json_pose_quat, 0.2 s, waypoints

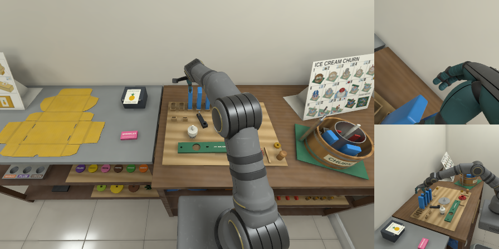R 674 143 1017, 14 0 -99, 99 -1 14, 65, tips 13 0 104, 20 78 105, 5 78 105. Base. Head 0 52. Camera 15 159 1542, 61 0 -79, 0 -100 0
{"arm": {"position": [0.674, 0.143, 1.017], "rotation": [0.049, 0.707, 0.703, 0.050], "gripper": 0.065, "thumb": [0.013, 0.000, 0.104], "index": [0.020, 0.078, 0.105], "middle": [0.005, 0.078, 0.105]}, "base": [0.000, 0.000, 0.000], "head": [-0.001, 0.909]}

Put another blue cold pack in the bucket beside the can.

{"arm": {"position": [0.675, 0.142, 1.001], "thumb": [0.013, 0.000, 0.105], "middle": [0.005, 0.079, 0.105]}, "head": [-0.003, 0.908]}
